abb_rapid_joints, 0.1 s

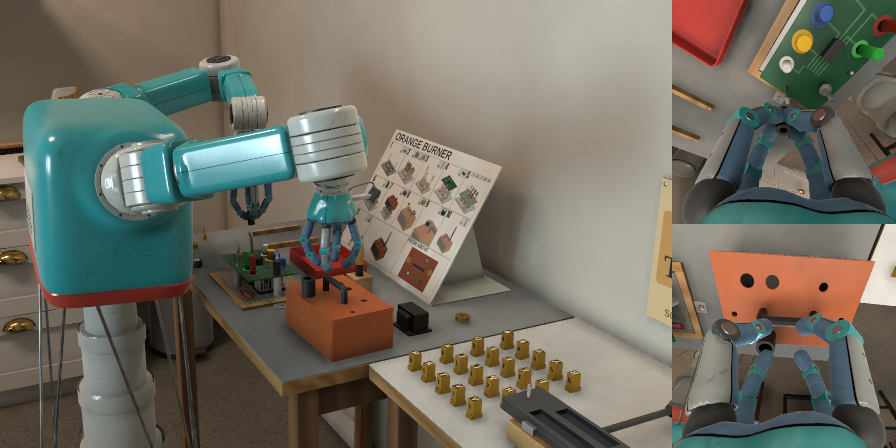R joints 94 77 -85 131 -80 77 18, 351 -253 143, 1 2 -100, -59 -81 -2, 35, tips 0 -24 123, 24 0 123, 0 24 123, -24 0 123. L joints 95 46 -78 127 -83 83 4, 317 98 135, 1 0 -100, -12 -99 0, 6, tips 0 6 121, 7 0 121, 0 -13 122, -13 0 122. Torso joints 391. Base. Camera -177 -1521 638, 37 88 -30, 92 -39 0
T_ROB_R: MoveAbsJ [94.2,77.1,-84.6,131.2,-79.5,77.4,18.3], vmax, fine, tool0;
T_ROB_R: g_MoveTo 34.7;
T_ROB_R: Set_thumb [0.0,-23.9,123.0];
T_ROB_R: Set_index [24.3,0.0,123.0];
T_ROB_R: Set_middle [0.0,24.2,123.3];
T_ROB_R: Set_ring [-24.3,0.0,123.0];
T_ROB_L: MoveAbsJ [95.2,45.6,-77.6,127.3,-83.3,82.6,3.9], vmax, fine, tool0;
T_ROB_L: g_MoveTo 6.3;
T_ROB_L: Set_thumb [0.0,6.2,121.0];
T_ROB_L: Set_index [6.6,0.0,121.1];
T_ROB_L: Set_middle [0.0,-13.5,122.4];
T_ROB_L: Set_ring [-12.7,0.0,122.0];
Set_torso [390.9];
Set_base [0.0,0.0,0.0];

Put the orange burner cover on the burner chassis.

T_ROB_R: MoveAbsJ [92.5,79.5,-85.4,130.7,-81.0,77.2,18.7], vmax, fine, tool0;
T_ROB_R: g_MoveTo 35.0;
T_ROB_R: Set_thumb [0.0,-23.6,122.6];
T_ROB_R: Set_index [24.4,0.0,123.0];
T_ROB_R: Set_middle [0.0,24.8,123.0];
T_ROB_R: Set_ring [-24.4,0.0,122.9];
T_ROB_L: MoveAbsJ [94.6,44.8,-78.1,127.4,-84.2,82.1,4.0], vmax, fine, tool0;
T_ROB_L: g_MoveTo 0.0;
T_ROB_L: Set_thumb [-1.0,-10.9,108.8];
T_ROB_L: Set_index [-20.4,-4.0,98.6];
T_ROB_L: Set_middle [-3.0,22.5,90.5];
T_ROB_L: Set_ring [22.3,-3.0,91.0];
